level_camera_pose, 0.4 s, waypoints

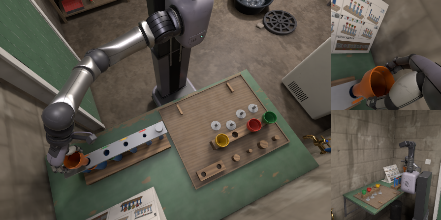R -324 574 51, 0 100 0, -55 0 -84, 51, tips 12 7 105, 20 71 105, 5 71 105, -8 36 47. Base. Camera 869, -3 93 36, 100 3 0
R419644263500600500445500416051t500500500i500500500m500500500r500500500 B500500500

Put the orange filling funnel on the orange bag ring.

R419646263501600499445500416036t501518498i499490500m500493499
